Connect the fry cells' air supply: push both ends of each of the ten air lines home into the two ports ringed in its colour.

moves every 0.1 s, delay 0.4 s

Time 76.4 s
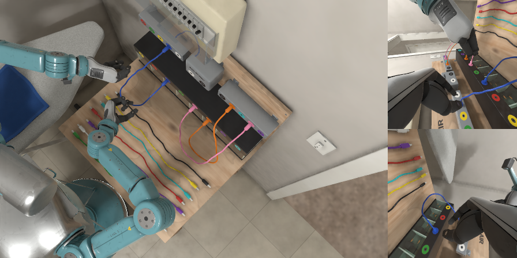C576 R443814346571560537451505587007t516531625i516562625m506544574e470771255 L435795373547561563416509553007t515469624i515438625m506456575e324769375

R525520471501517500500 L494531491500482501500
R529524469501519500500 L498534495500481501500
R531526468501519500500e509509492 L499536497499481501500
R531526468501519500500e510510491 L500536498500481501500
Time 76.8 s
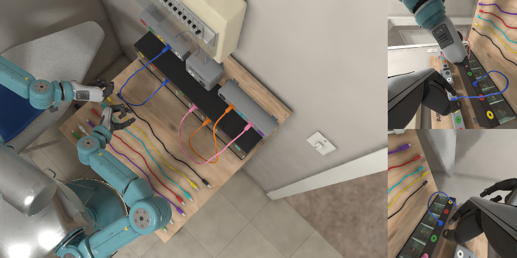C576 R445817336576560525467503594007t516531625i516562625m506544574e469769254 L424801362530562572406508533007t515469624i515438625m506456575e325765373

R531525467501519500500e510512491 L499536498500481501500
R532526467501519500500e510514491 L499536498500481501500
R532525468501519500500e510513490 L499536499500481500500
R531525468501519500500 L500536499500481500500e543508483
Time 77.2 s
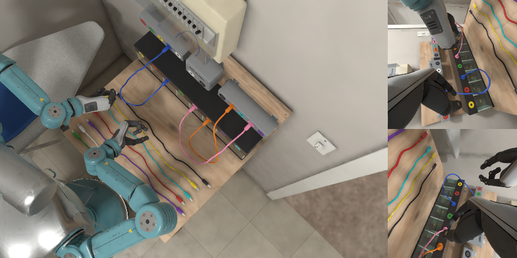C576 R456826324580560507490501599007t516531625i516562625m506544574e472772252 L422813361512563577401507510007t515469624i515438625m506456575e336764371

R531525468501519500500 L500536498500481501500e542512482
R532526467501519500500 L499537498500481501500e539519485
R533526468501519500500 L499537499500481501500e535525489
R532525468501519500500 L499535500500481501500e531527490
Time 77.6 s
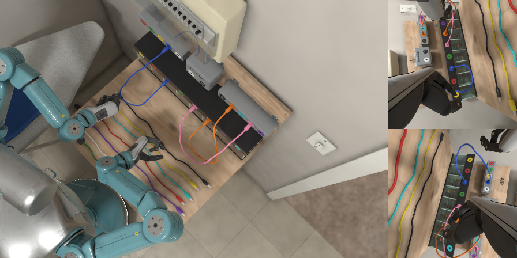C576 R472838308578561484521499598007t516531625i516562625m506544574e478779246 L421831360487563577403506478007t515469624i515438625m506456575e359767365

R532523473501518500500 L501533502500482501500e528528490
R532522481501517500500 L506530506500483501500e522527492
R531517497501515500500 L514523514500485500500e517523493
R529513510501512500500 L520517520500488500500e512521496
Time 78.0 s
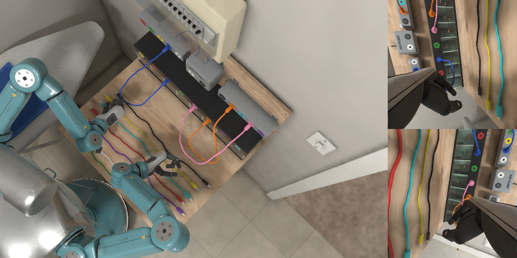C576 R485849293570561464547498588007t516531625i516562625m506544574e483787239 L420846359465562570412505452007t515469624i515438625m506456575e374777359

R522507515501508500500 L519509519500492500500e507517499
R514504512501505500500 L513505513500495500500e504512500
R506501508 L507501507e502506500
hold
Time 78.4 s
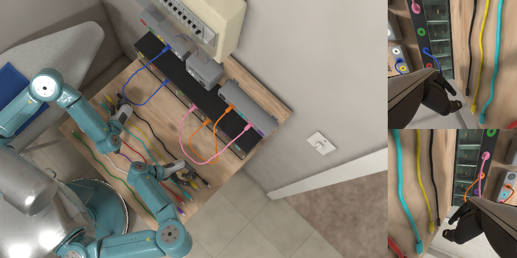C576 R497856289561562451564497576007t516531625i516562625m506544574e484792238 L423856363451562561424504435007t515469624i515438625m506456575e381785357

hold
hold
R503507498499500499500 L499506502
R505513497 L498513504
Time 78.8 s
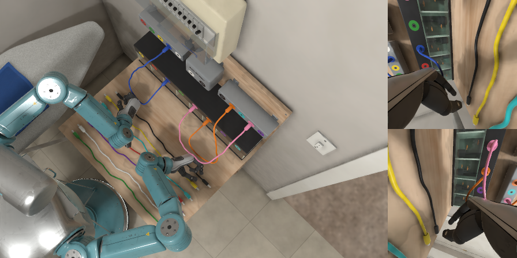C576 R502858293558563448569496572007t516531625i516562625m506544574e484793242 L428858368446561558429504430007t515469624i515438625m506456575e383791356

R506518497 L497519506500501500500
R507520496500499500500t500503500i500498500 L496521506t500497500i500502500
R505517497t499505500i500496500 L497518504t500495500i500504500
R502512498t499505500 L498513503t500495500
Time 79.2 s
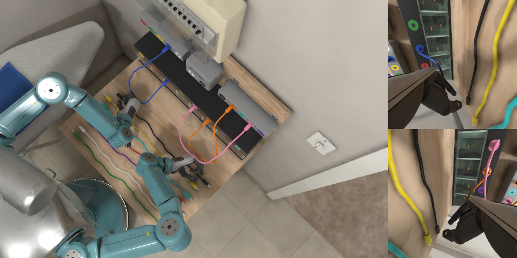C576 R503860293558562447569496572007t516531625i516562625m506544574e484794242 L427859368447562558429504430007t515469624i515438625m506456575e383791357

R501506500t499505500i500496500 L499507501t500495500i501504500
R500503500t500505500i500496500 Lt500496500i500504500
Rt502506500i501496500 L500502500t501495500i500505500
R500503500499500500500t502506500i501495500 Lt502495500i501506500
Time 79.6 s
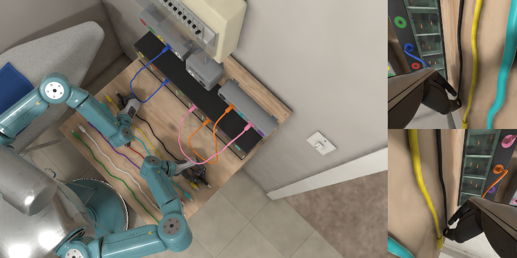C576 R505867292559561448569496573003t515534625i516560625m506543574e484798242 L426867370447561559428504431003t515466624i516441625m506456575e383796358

Rt501507500i501494500 Lt501495500i501507500
Rt501502499i501493499 Lt501494500i501508499
Ri501492498 Lt501493498i501508498
Rt501505498i501494498 Lt502489497i502512497m500500498
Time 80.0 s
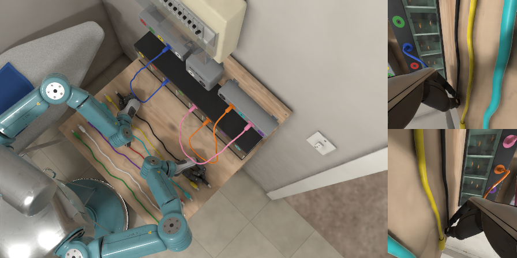C576 R505868292560561448569495573000t514539625i516557626m506543574e484799243 L426868370447561559428505431000t514462625i516443626m506456575e383797358

Rt502512497i502489497m500500499 Lm501500497
R500501498m500500497 L500501500
R499496498 L499496499m500500498
R496489497m500500497 L498488496m500500498
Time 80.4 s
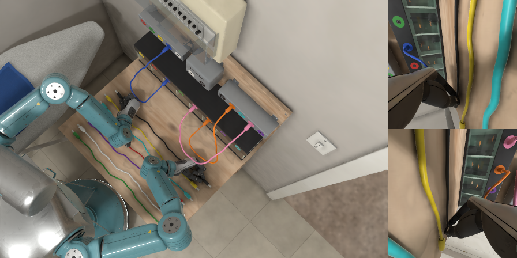C576 R505868292560561448569495573000t514538625i516555627m506543574e484799243 L426868370447561559428505431000t514461625i516444627m506456575e383797358

R487479491500499500500t502512496i502489496e500487491 L491479487500502500500
R478474484500497500500t502513496i502488496m500500498e500482485 L483474478500504500500m500500498e493477501
R476477482500494500500t502514495i502487495m500500497e500484482 L481477477500506500500e493478500
R481483484500493500500t501511497i501489497 L484483481500506501500e494483500
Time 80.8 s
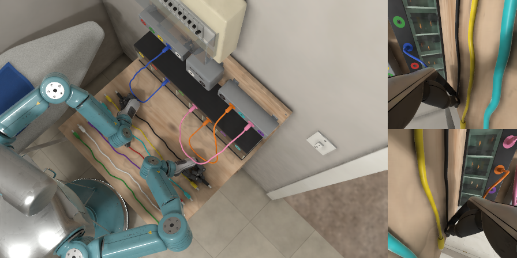C576 R505867292559561447568496573000t514539626i516555626m506544572e484799242 L426867370447562559428504431000t514460625i516444627m506456571e383797358

R489492491 L490492490500504501500e496492501
Lm500500499e499498500
R500500500499500500500i502488496 L500500500
Rt502513496i502487496m500501499 Lm500500499
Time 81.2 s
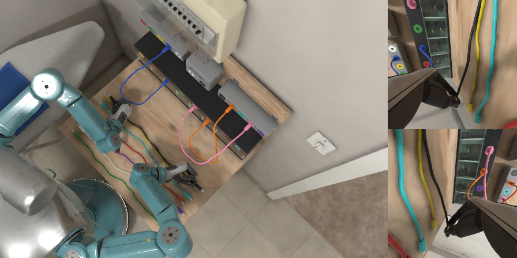C576 R496857285563561452564496577000t515540625i517556627m506544568e485793237 L420857362452562562423504436000t514460625i516444627m506456569e380789359

Rt502514495i502486495m500501498 Lm500500499
Rt502515495i502484495m500500497
Rm500500497
Rt502512496i502487496
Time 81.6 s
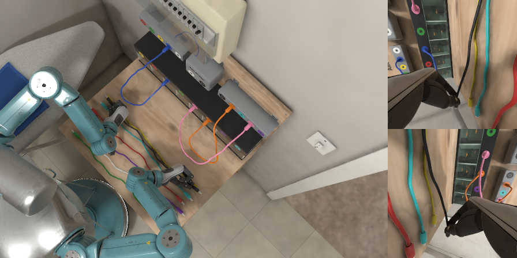C576 R495856284564561453562496579000t514540626i517556627m506544568e485792234 L418856360453561563422504438000t514460625i516444627m506456568e379787359

Rt501513496
Rt501514495i501486495
Rt501516495i501485495
hold
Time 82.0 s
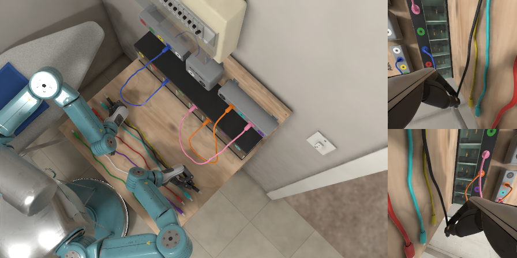C576 R495856284564561453562496579000t515540626i517555627m506544564e485791234 L418856360453561563422504438000t514460625i516444627m506456568e380787359

Rt502514496i502487496
Rt502515495i502486495
Rt502516495i503485495
Rm500501499
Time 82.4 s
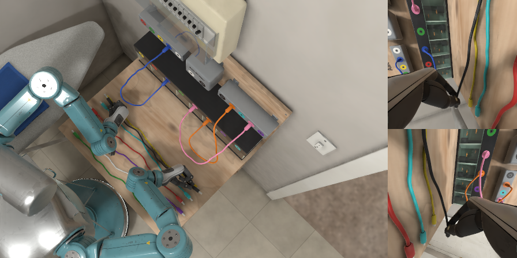C576 R495856284564561453562496579000t514540626i516555626m506544564e485791234 L418856360453561563422504438000t514460625i516444627m506456568e380787359

Rt502515495
hold
R499498500501499500500 L500498499500501499500
R499492501501496500500 L502492498500504499500
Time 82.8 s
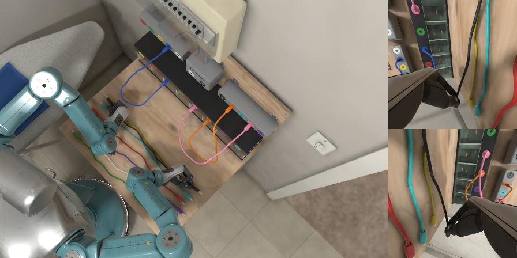C576 R495856284564561453562496579000t514540626i516556627m506544564e485791234 L418856360453561563422504438000t514460625i516444627m506456568e380787359

R498483502502492500500 L504483496499508498500
R497473503503487500500 L506473494499513497500
R496466504504484500500 L508467492499516496500
R496463506505483500500e494487460 L512463490499518496500e481472501
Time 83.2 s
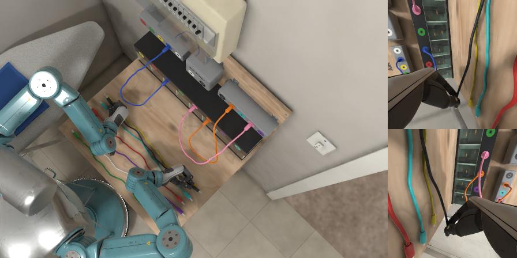C576 R495854284565561455560496580000t515540626i518556627m506545563e485791233 L419854360455562564420504440000t514460625i516444627m506456568e379786359

R496464510505482501500e492489462 L517463488499518496500
R496465513504481501500 L522464487499518495500
R496465516504481500500t501516495i501483494 L526465485499518495500
R495465517505482500500t502519493i502480492 L528466484499519495500
